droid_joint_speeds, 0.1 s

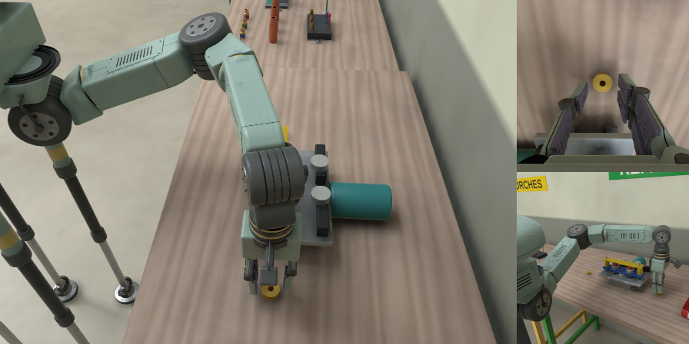R joints -16 108 90 90 72 90 16, 694 -277 47, 0 0 -100, -100 0 0, 43. Torso joints 602. Base. Camera 708 -646 670, -6 70 -71, 100 7 -1

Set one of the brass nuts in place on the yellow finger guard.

[0.03, -0.05, 0.06, 0.00, 0.05, -0.05, -0.01, 0.64, 0.000, 0.000, 0.000, 0.00]
